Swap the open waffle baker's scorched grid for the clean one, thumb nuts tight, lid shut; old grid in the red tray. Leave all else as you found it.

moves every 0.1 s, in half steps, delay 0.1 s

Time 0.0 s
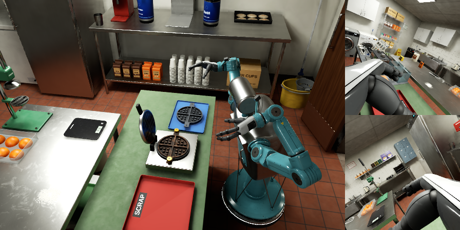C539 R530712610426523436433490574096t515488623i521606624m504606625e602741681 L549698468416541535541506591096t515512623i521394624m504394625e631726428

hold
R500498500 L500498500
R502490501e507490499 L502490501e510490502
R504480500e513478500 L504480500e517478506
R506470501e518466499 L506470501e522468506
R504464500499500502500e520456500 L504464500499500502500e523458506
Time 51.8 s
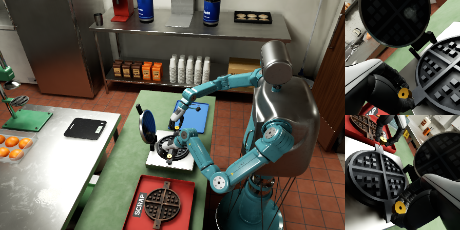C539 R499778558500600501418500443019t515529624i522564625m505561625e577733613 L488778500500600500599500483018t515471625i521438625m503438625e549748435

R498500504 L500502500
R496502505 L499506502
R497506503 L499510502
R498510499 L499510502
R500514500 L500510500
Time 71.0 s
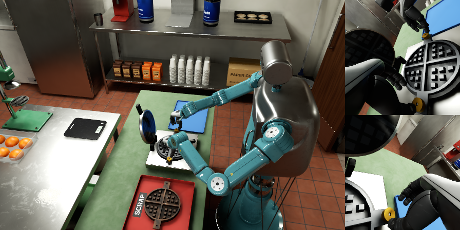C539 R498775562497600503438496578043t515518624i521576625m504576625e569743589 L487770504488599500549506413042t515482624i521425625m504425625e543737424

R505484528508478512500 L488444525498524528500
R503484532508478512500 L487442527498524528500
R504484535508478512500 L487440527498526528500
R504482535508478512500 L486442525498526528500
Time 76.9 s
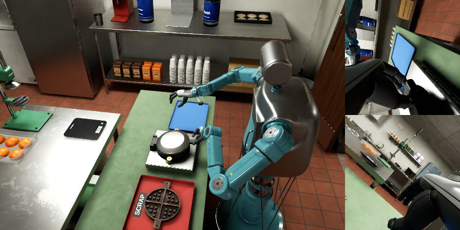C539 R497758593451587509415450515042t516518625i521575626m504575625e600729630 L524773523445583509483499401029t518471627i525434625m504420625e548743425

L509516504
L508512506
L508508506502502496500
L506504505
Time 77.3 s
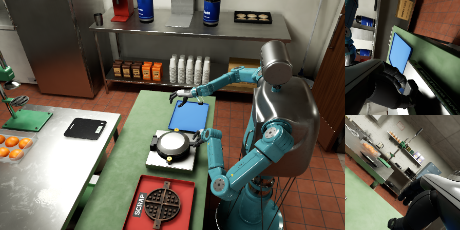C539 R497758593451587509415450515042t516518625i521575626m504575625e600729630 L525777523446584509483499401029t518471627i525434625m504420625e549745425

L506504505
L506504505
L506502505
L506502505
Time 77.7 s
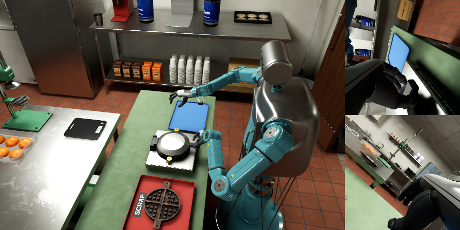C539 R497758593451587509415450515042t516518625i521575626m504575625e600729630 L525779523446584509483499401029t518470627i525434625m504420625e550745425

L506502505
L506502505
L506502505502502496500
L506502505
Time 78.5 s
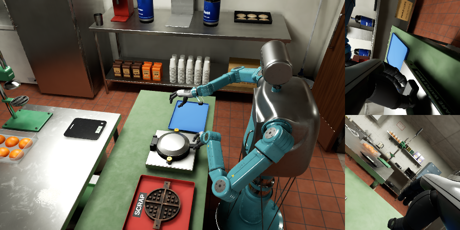C539 R497758593451586509415450515042t516518625i521575626m504575625e600729630 L525781523447584509483500401029t517470627i525434625m504420625e551746424

hold
L506504505
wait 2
Lt502493498i499510497
Lt501500500i500501500
Lt500501500i500499500m500499500
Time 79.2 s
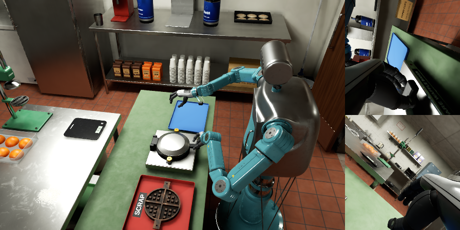C539 R497758593451587509415450515042t516518625i521575626m504575625e601729630 L525781523447584509483500401031t516473627i525435625m504420625e551746425

L504500502i500497500m500498500
L506486501t501499499i500496500m500497500
L507470499t501500499i500496500m500496500
L504454495t500506498i499491501m500492500
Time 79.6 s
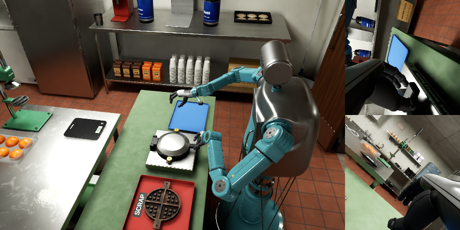C539 R497758593451586509415450515042t516518625i521575626m504575625e600729630 L527778523448585510482500402036t517475627i525431625m504417625e550745425

L501444487501498498500t499513497i498488501m500489500
L491438476503494495500t499511498i497491501m500493500
L482436467503492493500t499505499i498497500m500498500
L477436463503492493500i498502500m500502500
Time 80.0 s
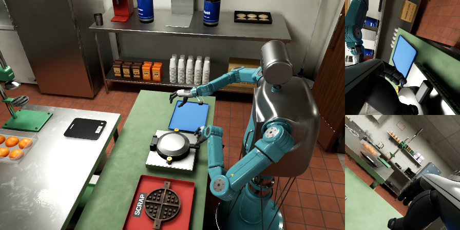C539 R497758593450586509415450515042t516518625i521575626m504575625e600729630 L525765519450586509486503401057t516486625i522420626m504408625e547740421

L479440464503492493500t499499500m500504500
L483450470503492495500m500504500
L486464478502494496500t500499500m500505500
L492482488m500505500
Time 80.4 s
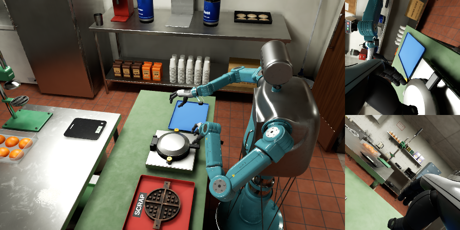C539 R497758593451586509415450515042t516518625i521575626m504575625e601729630 L521755512453588509491505401053t515485625i521422626m504412625e545734416

Lm500505500
L500500500m500504500
Lm500504500
Lm500504500
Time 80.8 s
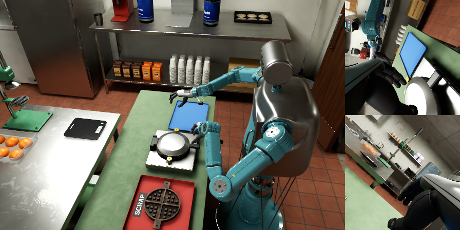C539 R497758593451586509415450515042t516518625i521575626m504575625e600729630 L521754512453588509491505401049t515485625i521422626m504418625e545733416

Lm500504500
L500502500501500498500m500503500
hold
L498502499
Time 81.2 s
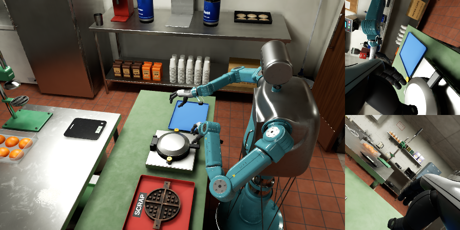C539 R497758593451586509415450515042t516518625i521575626m504575625e600729630 L521754512454588509491506401047t515484625i521422626m504422626e545733416

hold
hold
hold
hold
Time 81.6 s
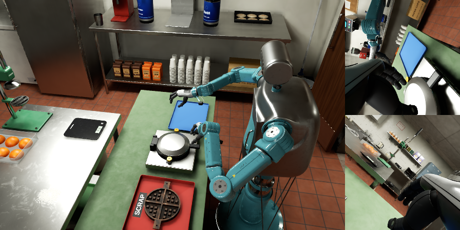C539 R497758593451586509415450515042t516518625i521575626m504575625e600729630 L521754512454588509491506401047t515484625i521422626m504422625e545733416

hold
hold
hold
hold
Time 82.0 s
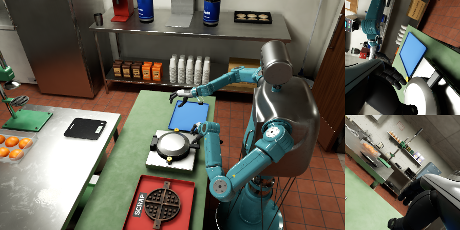C539 R497758593451586509415450515042t516518625i521575626m504575625e600729630 L521754512454588509491506401047t515484625i521422626m504422625e545733416

done
